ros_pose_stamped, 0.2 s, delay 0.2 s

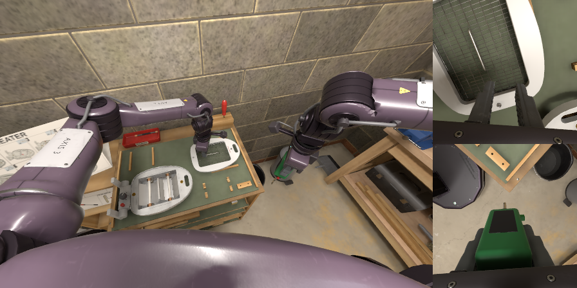R 381 -205 291, 0 0 -100, 92 -40 1, 42. L 528 96 112, 0 1 -100, -100 6 0, 26. Base. Head 5 54. Camera 131 5 741, 58 5 -81, 9 -100 0
right_pose: {position: {x: 0.3807, y: -0.2050, z: 0.2913}, orientation: {x: 0.836, y: 0.549, z: 0.002, w: 0.002}}
right_gripper: {position: 0.0421}
left_pose: {position: {x: 0.5278, y: 0.0965, z: 0.1118}, orientation: {x: -0.686, y: 0.728, z: 0.003, w: 0.001}}
left_gripper: {position: 0.0256}
base: {forward: 0.0000, left: 0.0000, turn_left: 0.000}
head: {pan: 0.086, tilt: 0.942}

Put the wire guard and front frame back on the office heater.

right_pose: {position: {x: 0.3804, y: -0.2056, z: 0.2921}, orientation: {x: 0.836, y: 0.549, z: 0.002, w: 0.002}}
right_gripper: {position: 0.0312}
left_pose: {position: {x: 0.5776, y: 0.0458, z: 0.1113}, orientation: {x: -0.800, y: 0.599, z: 0.003, w: 0.002}}
